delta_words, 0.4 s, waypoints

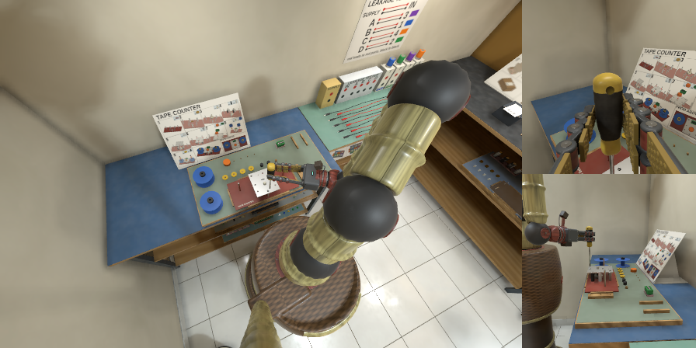R 48 676 387, -97 12 21, 21 1 98, 32. Camera 1728, 0 87 49, 100 0 0

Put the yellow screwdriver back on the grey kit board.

R right 11 up 2 away 6 tipaway 1 ccw 4 tipright 4 close 32
